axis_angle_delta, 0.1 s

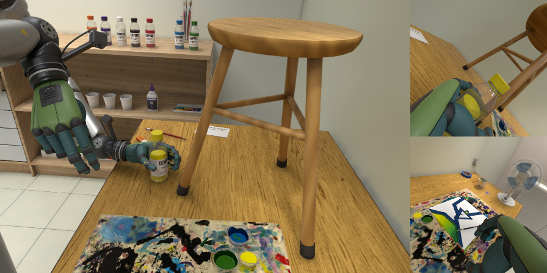R 473 27 239, 22 14 -97, 63 -78 3, 50, tips 15 14 124, 24 79 125, 6 79 125, -10 40 66, -22 39 59. L 486 278 72, 84 -54 -2, -54 -84 -3, 58, tips 15 -10 124, 21 -83 125, 4 -83 125, -13 -83 121, -28 -85 109. Camera 810 -314 526, -29 83 -48, 93 35 4

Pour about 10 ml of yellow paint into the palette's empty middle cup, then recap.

right position: 0.0 0.0 0.0; rotation: -0.27 -0.35 0.90 0.1; gripper: 5.0; thumb: 0.0 0.0 0.0; index: 0.0 0.0 0.0; middle: 0.0 0.0 0.0; ring: 0.0 0.1 -0.1; little: 0.0 0.0 -0.1
left position: -0.3 0.2 0.1; gripper: 5.8; thumb: 0.0 0.1 0.0; index: 0.0 -0.1 0.0; middle: 0.0 0.0 0.0; ring: 0.0 -0.1 0.0; little: 0.0 0.0 0.0
